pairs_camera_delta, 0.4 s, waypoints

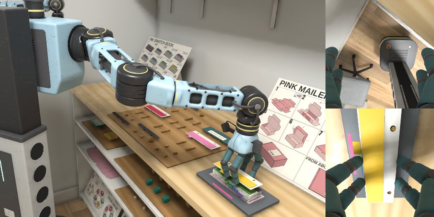R 219 185 869, -4 93 37, 85 -16 51, 45, tips 19 -31 131, 19 30 131, -19 30 131, -19 -31 131. L -495 -273 1482, -4 93 36, 92 17 -35, 112, tips 19 66 131, 19 -66 131, -19 -66 131, -19 66 131. Base. Camera 538, 4 -93 -36

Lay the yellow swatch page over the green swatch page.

R: position x=-1 y=+9 z=+3 grip=-16 thumb thumb_x=+0 thumb_y=+2 thumb_z=+0 index index_x=+0 index_y=-5 index_z=-1 middle middle_x=+0 middle_y=-4 middle_z=-1 ring ring_x=+0 ring_y=+4 ring_z=-1 | L: position x=+0 y=+0 z=+0 rotation rx=-0.1 ry=+0.0 rz=+0.0 | base forward=+0 left=+0 turn_left=+0.0
